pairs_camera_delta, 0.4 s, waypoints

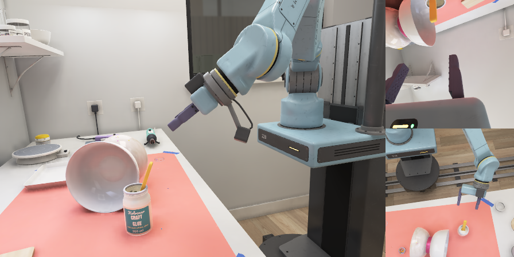R -32 -9 489, -76 61 21, -10 21 -97, 72. Camera 1078, -5 -98 -21

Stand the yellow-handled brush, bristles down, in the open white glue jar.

position x=+2 y=-4 z=-1 rotation rx=-0.1 ry=+0.1 rz=-0.3
